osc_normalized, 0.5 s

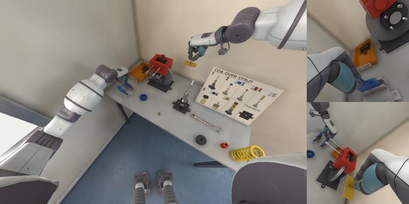R 688 -272 349, 27 -6 -96, 67 73 14, 0, tips 22 48 153, 25 66 156, 9 55 83. L 772 181 107, 22 6 -97, -88 43 -17, 0, tips 21 -48 152, 25 -66 155, 9 -54 82. Base. Camera 158 -5 717, 54 -4 -84, -7 -100 0

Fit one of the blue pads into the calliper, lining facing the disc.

[0.000, 0.000, 0.000, 0.000, 0.000, 0.000, 1.00, 0.000, 0.000, 0.000, 0.000, 0.000, 0.000, 0.000, 0.000, 0.000, 0.001, 0.000, 0.132, 0.000, 0.000, 0.000, 1.00, 0.000, 0.000, 0.000, 0.000, 0.000, 0.000, 0.000, -0.019, -0.010, 0.000, 0.000, 0.000]
